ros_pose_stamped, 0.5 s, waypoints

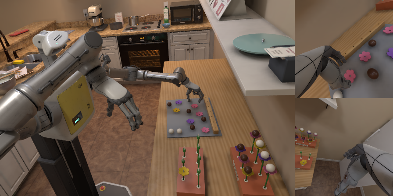R 465 -197 1348, 0 0 -100, 95 -32 0, 104, tips 9 -10 133, 25 112 135, 7 113 135, -11 113 131. L 588 653 875, 0 -1 -100, -100 -8 0, 58, tips 13 -14 134, 26 -88 136, 7 -88 135, -11 -44 71. Base. Camera 754 -713 1776, -31 79 -53, 95 30 -11
right_pose: {position: {x: 0.4645, y: -0.1970, z: 1.3481}, orientation: {x: 0.813, y: 0.582, z: 0.000, w: 0.002}}
right_gripper: {position: 0.1037}
right_thumb: {thumb_x: 0.0088, thumb_y: -0.0100, thumb_z: 0.1331}
right_index: {index_x: 0.0249, index_y: 0.1123, index_z: 0.1349}
right_middle: {middle_x: 0.0065, middle_y: 0.1127, middle_z: 0.1353}
right_ring: {ring_x: -0.0114, ring_y: 0.1131, ring_z: 0.1313}
left_pose: {position: {x: 0.5878, y: 0.6530, z: 0.8746}, orientation: {x: 0.733, y: -0.680, z: 0.004, w: 0.003}}
left_gripper: {position: 0.0577}
left_thumb: {thumb_x: 0.0126, thumb_y: -0.0140, thumb_z: 0.1341}
left_index: {index_x: 0.0258, index_y: -0.0877, index_z: 0.1355}
left_middle: {middle_x: 0.0067, middle_y: -0.0879, middle_z: 0.1354}
left_ring: {ring_x: -0.0106, ring_y: -0.0439, ring_z: 0.0713}
base: {forward: 0.0000, left: 0.0000, turn_left: 0.000}

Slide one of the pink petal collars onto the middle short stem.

right_pose: {position: {x: 0.4642, y: -0.1974, z: 1.3482}, orientation: {x: 0.813, y: 0.582, z: 0.001, w: 0.001}}
right_thumb: {thumb_x: 0.0088, thumb_y: -0.0099, thumb_z: 0.1331}
right_index: {index_x: 0.0249, index_y: 0.1122, index_z: 0.1349}
left_pose: {position: {x: 0.5872, y: 0.6644, z: 0.8676}, orientation: {x: 0.736, y: -0.677, z: 0.000, w: 0.000}}
left_thumb: {thumb_x: 0.0130, thumb_y: -0.0134, thumb_z: 0.1342}
left_index: {index_x: 0.0258, index_y: -0.0879, index_z: 0.1356}
left_middle: {middle_x: 0.0067, middle_y: -0.0880, middle_z: 0.1354}
left_ring: {ring_x: -0.0106, ring_y: -0.0439, ring_z: 0.0714}
